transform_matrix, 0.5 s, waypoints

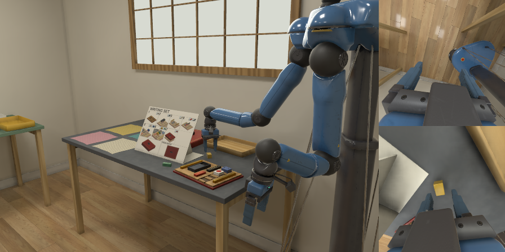R 516 -470 53, 0 0 -100, -95 -32 0, 48. L 305 377 124, 14 -8 -99, -47 -88 1, 94. Base. Camera 371 1326 654, 14 -96 -25, -99 -14 -2
right matrix: 0.320 -0.947 -0.004 0.516 -0.947 -0.320 0.002 -0.470 -0.003 0.003 -1.000 0.053; gripper: 0.048
left matrix: 0.872 -0.471 0.137 0.305 -0.464 -0.882 -0.080 0.377 0.159 0.006 -0.987 0.124; gripper: 0.094
base: 0.000 0.000 0.000

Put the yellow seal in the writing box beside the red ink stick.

right matrix: 0.329 -0.944 0.005 0.521 -0.944 -0.329 -0.005 -0.469 0.006 -0.003 -1.000 0.020
left matrix: 0.872 -0.471 0.137 0.305 -0.464 -0.882 -0.080 0.377 0.158 0.006 -0.987 0.124
